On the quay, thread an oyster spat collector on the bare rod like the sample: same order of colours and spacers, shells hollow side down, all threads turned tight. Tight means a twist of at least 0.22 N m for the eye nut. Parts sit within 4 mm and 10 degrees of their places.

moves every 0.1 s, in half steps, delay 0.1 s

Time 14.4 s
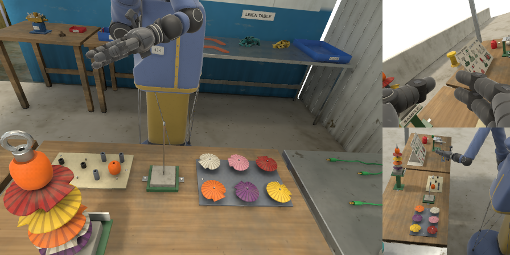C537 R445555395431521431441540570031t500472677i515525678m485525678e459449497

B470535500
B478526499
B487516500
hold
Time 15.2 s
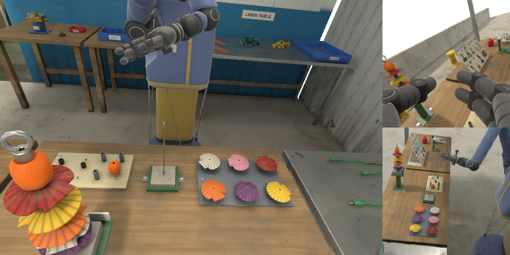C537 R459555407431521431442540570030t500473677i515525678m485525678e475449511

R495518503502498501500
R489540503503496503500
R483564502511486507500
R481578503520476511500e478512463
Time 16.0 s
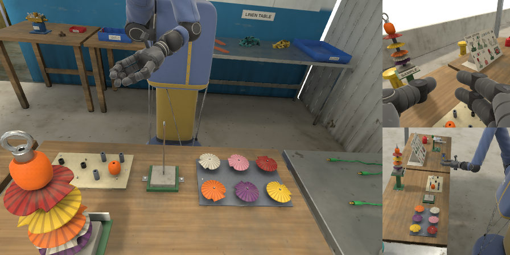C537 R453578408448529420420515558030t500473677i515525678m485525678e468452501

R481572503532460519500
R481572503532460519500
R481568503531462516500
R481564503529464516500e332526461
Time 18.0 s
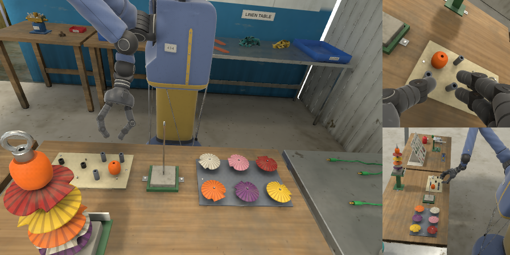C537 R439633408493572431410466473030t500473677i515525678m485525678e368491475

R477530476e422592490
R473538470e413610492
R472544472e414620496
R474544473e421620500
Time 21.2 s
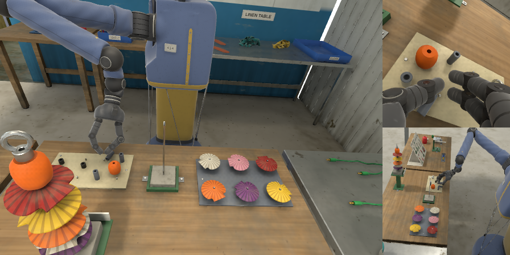C537 R430646398493573432410466473005t500486675i515513677m485513677e338537473

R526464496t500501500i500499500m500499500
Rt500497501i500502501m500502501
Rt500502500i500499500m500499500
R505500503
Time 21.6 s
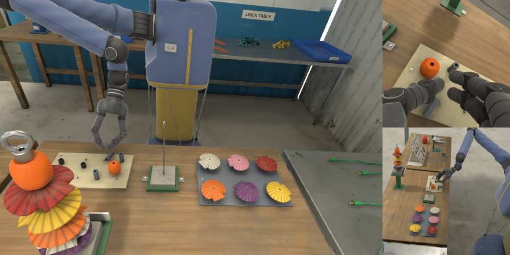C537 R434638397493573432410465472005t500486676i515513677m485513677e342531472

R522498510500502500500t500499500i500502500m500502500
R541498517500504500500t500491501i500509501m500509501
R562498522500506500500t500486501i500512501m500512501
R572496527500508500500m500511501e607458437
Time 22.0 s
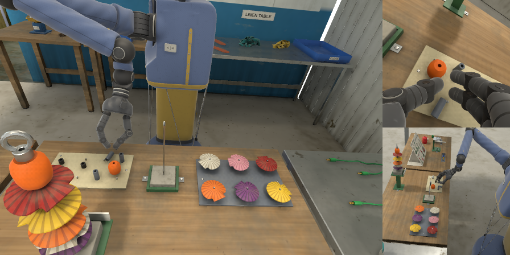C537 R440637399492573432410466474013t500482676i515517678m485517678e347529467

R564496525i500506500m500506500e606442451
R545498518e581442474
R522500510e542466490
R507500504
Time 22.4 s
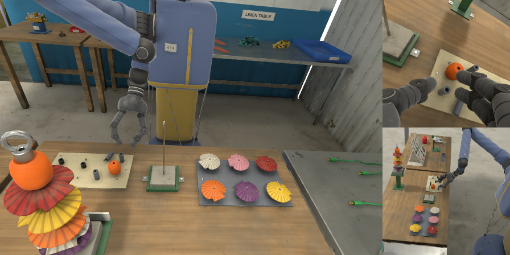C537 R452637403490572432409466477030t500473677i515525678m485525678e367518458

R501500502500500500500
hold
R502500501
R500502500
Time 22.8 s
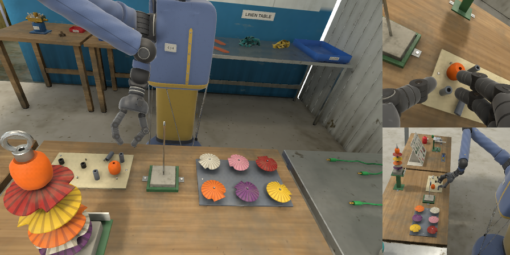C537 R452637403490572432409466477030t500473677i515525678m485525678e370516457

R493514496
R486526490
R481538485
R481546485
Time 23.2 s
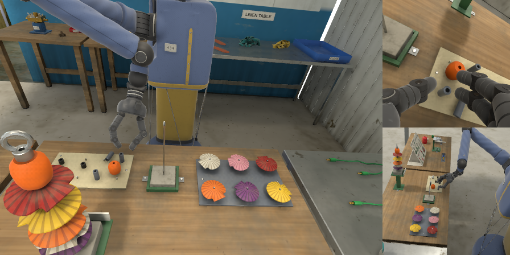C537 R450641402490572432409466477030t500473677i515525678m485525678e367519457

R488546491
R495538495
R500528500e504518493
R501518502
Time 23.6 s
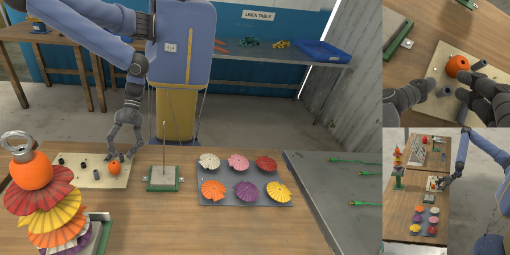C537 R447650399490573432409466477030t500473677i515525678m485525678e364527455

R501510502
hold
R501500502
hold
Rt500505500i500495500m500495500
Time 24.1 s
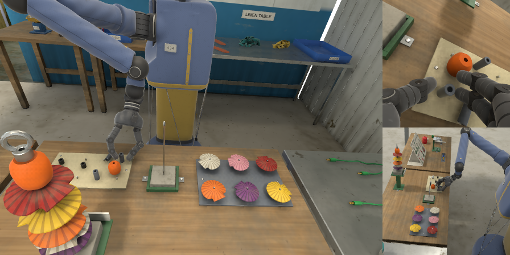C537 R447652399490572432409466477030t500473677i515525678m485525678e365529455

Rt500512500i500488500m500488500
Rt500506500i500495500m500495500
Rt500504499i500497499m500497499
Rt500504500i500496500m500496500
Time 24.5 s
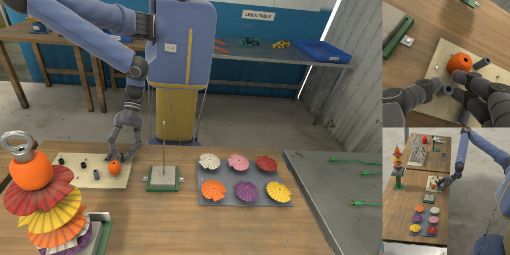C537 R447652399490572432409466477014t500481677i515518678m485518678e365529455

Rt500503499i500497499m500497499
Rt500506498i500495499m500495499
Rt500508496i500494497m500493497
R501498502t500507497i500495498
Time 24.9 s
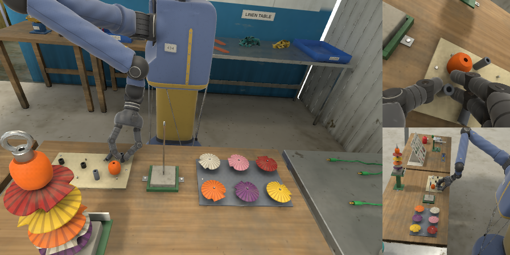C537 R447652399490572432409466477009t500484676i515514677m485517678e365529455

R501488502m500492497
R504474501
R506458500
R511442497
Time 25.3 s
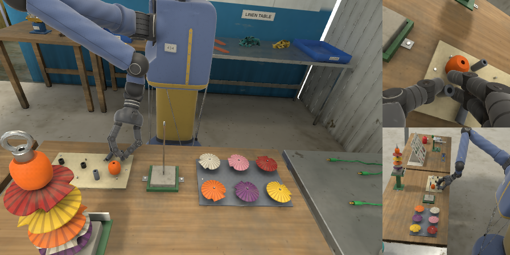C537 R447648399490572432409466477006t500485675i515510675m485517678e364527456

R525424492499498502500t500502500i500502501m500494498
R539412485499496502500t500500501i500503502m500496499e521440514
R546408481499494502500e523438516
R550408482501492502500i500502501e520446518
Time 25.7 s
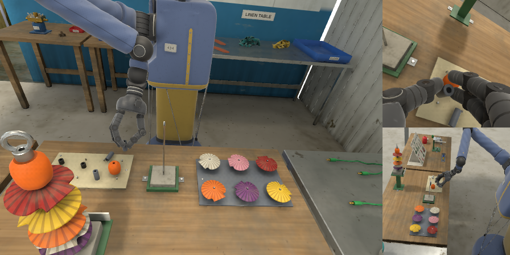C537 R453631396491572431410465475008t500484676i515512677m485517678e366517459

R551410480501490504500t500504499m500496499e516452517
R551410480499488504500e518454517
R553410481499488502500e518454517
R553410481499490502500
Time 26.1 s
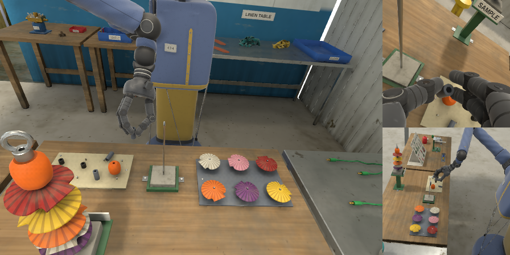C537 R464612392495572431413463468008t500484676i515513677m485517678e371505463

R553410481499490502500
R553410479499490504500
R553412479499490504500e525462515
R557416478498490501500e530462512
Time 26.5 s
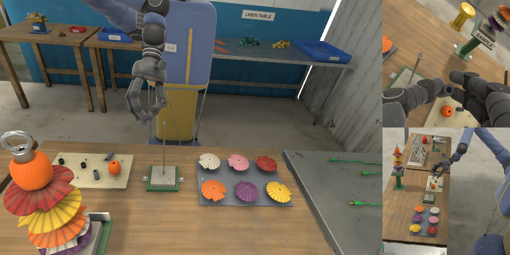C537 R475592387498572431416461461008t500484676i515513677m485517678e376496466

R562422477498490501500
R566438476499492502500
R562468475
R555492477498498499500
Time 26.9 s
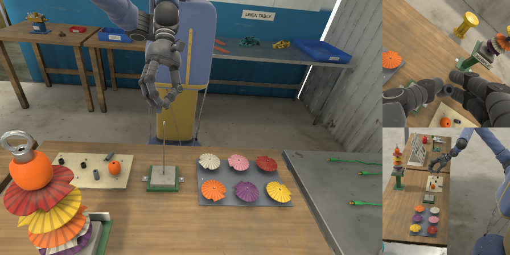C537 R488577382502572431419460456008t500484676i515514677m485517678e384489467

R539512485i500499500m500494499
R520518493
R509512498
R503504503m500495498
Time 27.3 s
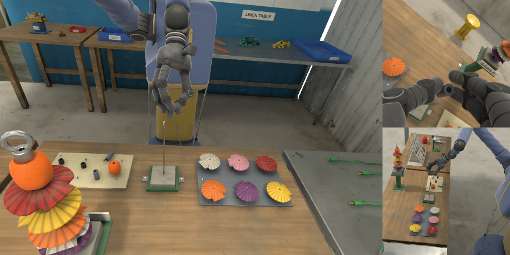C537 R495579378502572431419460456008t500484677i515513677m485516679e392489463

hold
hold
R490504508502500499500
R478508515503500497500
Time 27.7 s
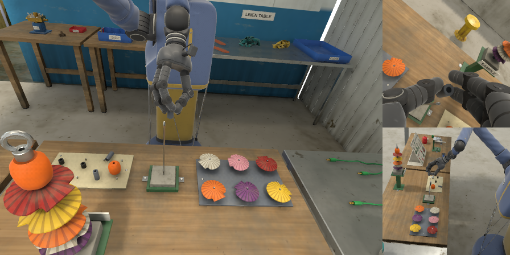C537 R495580379502572431419460456008t500484677i515513677m485516679e392490463

R476516514503500495500
R485520511505500495500e472514503
R497516505e487508501
Re496502501
